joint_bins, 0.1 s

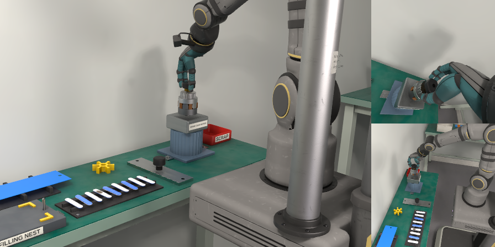R joints 25 -2 15 122 -19 26 29, 467 -78 987, -2 0 -100, 92 -40 -2, 39, tips 13 13 105, 20 65 106, 5 65 105. Torso joints 519. Base. Camera -483 821 1264, 70 -66 -28, -68 -73 3

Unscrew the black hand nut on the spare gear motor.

123 135 132 121 109 152 174 125 128 128 128 128 128 128 128 128 128 128 128 128 128
